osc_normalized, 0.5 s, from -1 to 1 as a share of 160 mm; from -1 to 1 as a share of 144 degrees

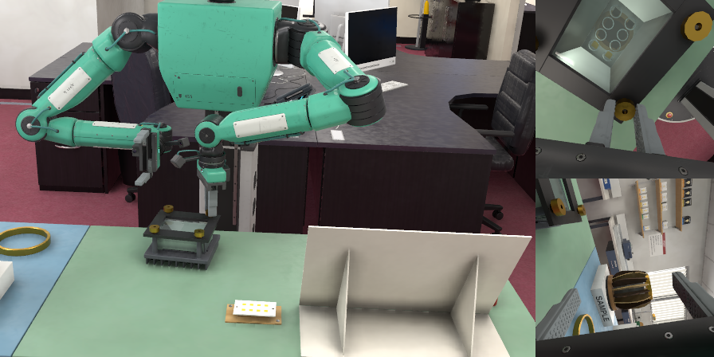R 319 -168 180, 100 0 0, 0 0 100, 110. L 421 50 104, 0 0 -100, -90 -45 0, 23. Base. Camera 2004 375 805, -93 -11 -35, -13 99 4

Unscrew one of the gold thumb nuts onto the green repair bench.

[0.000, 0.000, 0.000, 0.000, 0.000, 0.000, -1.00, -0.002, -0.004, 0.000, 0.001, 0.002, 0.444, 1.00, 0.000, 0.000, 0.000]
